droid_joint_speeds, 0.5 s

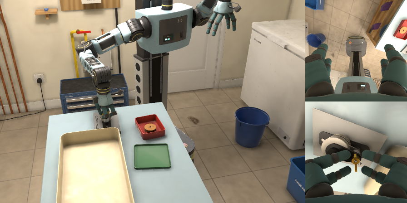R joints -37 68 40 98 73 -93 -3, 338 -557 65, 0 0 -100, 100 -5 0, 19, tips 19 -17 109, 19 18 109, -19 18 109, -19 -18 109. L joints 142 -3 -125 52 -29 100 -47, 475 2 421, 0 0 -100, 0 -100 0, 112, tips 19 66 131, 19 -66 131, -19 -66 131, -19 66 131. Torso joints 670. Base. Camera 1440 -1035 859, -71 48 -52, 56 83 0

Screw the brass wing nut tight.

[0.00, 0.00, 0.00, 0.00, 0.00, 0.00, 0.00, 0.98, 0.000, 0.017, 0.000, 0.000, -0.015, 0.000, 0.000, -0.015, 0.000, 0.000, 0.015, 0.000, 0.00, 0.00, 0.00, 0.00, 0.00, 0.00, 0.00, 0.00, 0.000, 0.000, 0.000, 0.000, 0.000, 0.000, 0.000, 0.000, 0.000, 0.000, 0.000, 0.000, 0.000, 0.000, 0.000, 0.000]
